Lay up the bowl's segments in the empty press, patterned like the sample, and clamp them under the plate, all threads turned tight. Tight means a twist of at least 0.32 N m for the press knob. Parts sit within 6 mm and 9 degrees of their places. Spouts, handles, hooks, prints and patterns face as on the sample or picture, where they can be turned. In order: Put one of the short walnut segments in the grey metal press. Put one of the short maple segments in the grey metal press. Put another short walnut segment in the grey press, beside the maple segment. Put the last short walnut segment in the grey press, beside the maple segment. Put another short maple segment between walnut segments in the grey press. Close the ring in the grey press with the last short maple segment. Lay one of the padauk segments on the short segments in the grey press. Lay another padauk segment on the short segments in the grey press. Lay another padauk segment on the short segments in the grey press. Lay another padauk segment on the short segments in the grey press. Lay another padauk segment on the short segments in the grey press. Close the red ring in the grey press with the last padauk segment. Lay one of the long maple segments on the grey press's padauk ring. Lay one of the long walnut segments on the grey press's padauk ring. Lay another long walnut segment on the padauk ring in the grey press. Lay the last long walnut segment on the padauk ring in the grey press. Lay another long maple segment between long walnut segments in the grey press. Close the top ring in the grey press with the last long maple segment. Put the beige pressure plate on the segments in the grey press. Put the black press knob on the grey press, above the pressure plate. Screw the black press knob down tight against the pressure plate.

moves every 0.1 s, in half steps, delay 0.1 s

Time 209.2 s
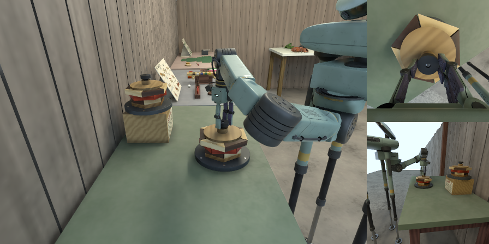C524 R533592452500600500587500550046e544551364

R500500500500608500500e500500498
R500500500502608500500e502500498
R500500500502610500500e502502498
R500500500500608500500e502498498
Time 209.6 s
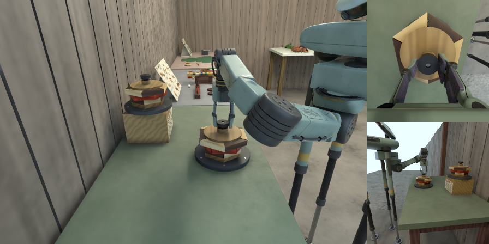C524 R533592452500600500596500471045e544551364

R500500500500606500500e498504500
R500500500500610500500e500500498
R500500498500608500500e502500498
R500500498500610500500e500502498
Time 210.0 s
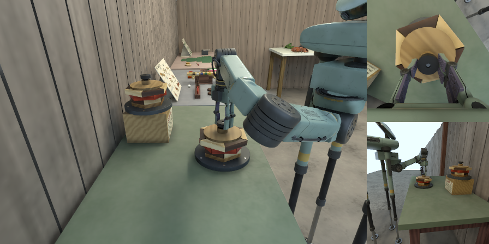C524 R533592452500600500545500411045e544551364

R500500498500608500500e502498498
R500500498500610500500e500504498
R500500498500608500500e502500498
R500500498500606500500e496510500
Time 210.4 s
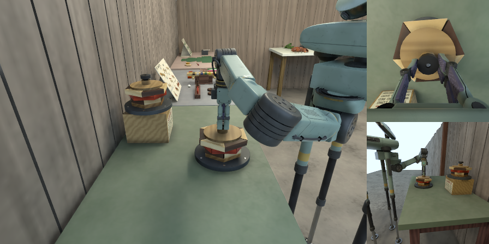C524 R533592452500600500466500406045e544552364

R498500498500608500500e498506498
R498500498500608500500e492518501
R498500500500584500500
R498500500502538500500
